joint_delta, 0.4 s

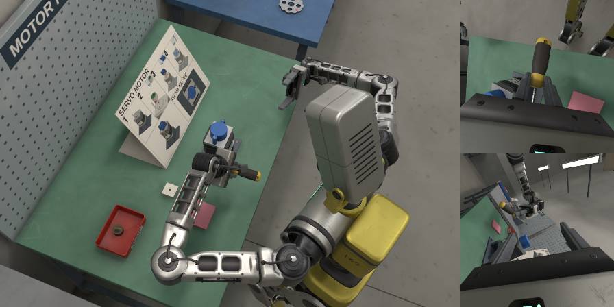R joints 52 67 -69 75 5 94 -9, 411 -273 222, -11 96 27, 18 -25 95, 89. L joints 91 45 -88 115 -70 63 -98, 371 38 177, -10 -55 -83, -30 81 -50, 26. Torso joints 381. Base. Camera -2 580 1442, 29 -40 -87, -77 -64 4

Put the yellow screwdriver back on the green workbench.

R506500492499503501498500 L504452460451551695263474 B500500500
